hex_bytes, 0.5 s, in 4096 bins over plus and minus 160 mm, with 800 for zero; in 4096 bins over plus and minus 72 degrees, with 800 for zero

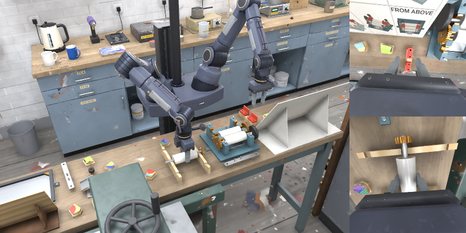R 6 920 1013, 0 100 0, 38 0 -92, 43. L 394 816 1293, 0 100 0, -92 0 -38, 44. Base. Camera 964, -3 57 82, 100 5 0

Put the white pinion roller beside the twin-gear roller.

7FF7FE7E8800800800B2A8C2DA092A80080080085F800800800
